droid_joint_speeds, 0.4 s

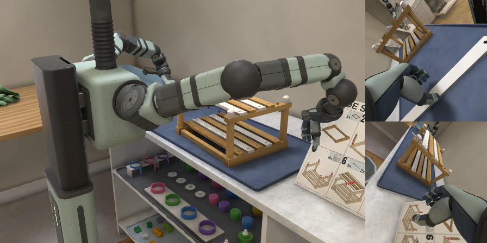R joints 141 58 30 64 65 -62 -144, 468 -452 175, -1 1 -100, 43 90 0, 42, tips 13 12 105, 18 66 105, 3 66 105, -11 67 102. L joints 116 48 21 56 24 -75 -135, 502 422 56, -4 -2 -100, -9 100 -1, 42, tips 12 -12 104, 18 -67 105, 4 -66 105, -11 -67 102. Torso joints 676. Base. Camera -333 -1079 634, 48 79 -38, 85 -53 -2

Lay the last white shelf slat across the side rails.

[-0.01, 0.00, 0.00, 0.00, -0.01, 0.00, 0.00, 0.48, 0.000, 0.000, 0.000, 0.000, 0.000, 0.000, 0.000, 0.000, 0.000, 0.000, 0.000, 0.000, -0.22, -0.01, 0.19, -0.12, 0.20, 0.06, -0.20, 0.52, 0.000, -0.008, 0.000, 0.000, 0.003, 0.000, 0.000, 0.005, 0.002, 0.000, 0.005, 0.000, 0.001, 0.000, 0.000, 0.000]
